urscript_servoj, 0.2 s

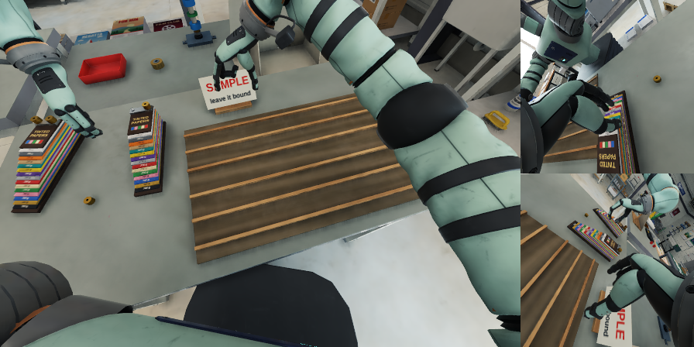R joints 98 11 -39 54 -124 103 107, 545 133 152, 0 0 -100, -16 99 0, 50, tips 13 -3 104, 12 82 105, 5 36 62. L joints 111 98 -104 89 -88 128 10, 405 429 131, 1 1 -100, 70 72 1, 25, tips 13 -21 105, 20 -58 106, 5 -58 105. Torso joints 177. Base. Head 9 49. Camera 178 15 424, 48 10 -87, 15 -99 -3
servoj([1.7037, 0.1908, -0.6817, 0.9425, -2.1725, 1.7911, 1.8710]) # right
rq_move(98) # right
set_thumb([0.013, -0.003, 0.104]) # right
set_index([0.012, 0.082, 0.105]) # right
set_middle([0.005, 0.036, 0.062]) # right
servoj([1.9310, 1.7105, -1.8147, 1.5533, -1.5336, 2.2404, 0.1826]) # left
rq_move(177) # left
set_thumb([0.013, -0.021, 0.105]) # left
set_index([0.020, -0.058, 0.106]) # left
set_middle([0.005, -0.058, 0.105]) # left
set_torso([0.177])
set_base([0.000, 0.000, 0.0000])
set_head([0.1509, 0.8494])

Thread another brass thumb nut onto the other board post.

set_thumb([0.012, -0.003, 0.104]) # right
set_index([0.012, 0.081, 0.105]) # right
set_middle([0.005, 0.037, 0.062]) # right
servoj([1.8728, 1.9149, -1.7583, 1.6808, -1.3308, 1.9890, 0.6280]) # left
rq_move(175) # left
set_thumb([0.013, -0.020, 0.104]) # left
set_base([0.000, 0.000, 0.0001])
